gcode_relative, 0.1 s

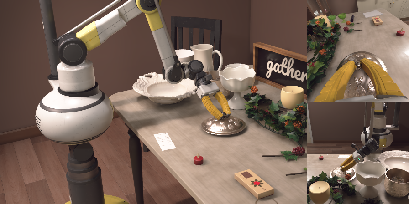R 572 -318 52, 11 -79 -61, -99 -14 0, 17. Camera -337 -1812 867, 34 86 -39, 92 -39 -7

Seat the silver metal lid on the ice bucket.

G91 G1 X0.1 Y0.4 Z6.3 A0.0 B0.0 C0.5 S0.0
